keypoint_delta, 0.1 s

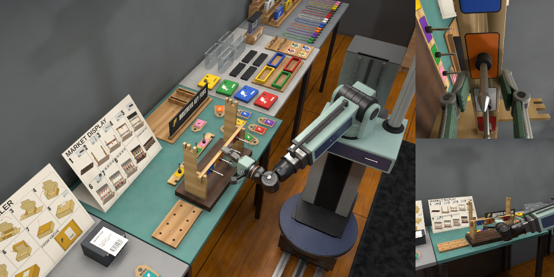R 75 1197 1185, -75 -1 66, 0 -100 -1, 39. Base. Camera 2148, 0 68 73, 100 0 0

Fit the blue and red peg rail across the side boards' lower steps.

R500501500500515500500485500 B500500500
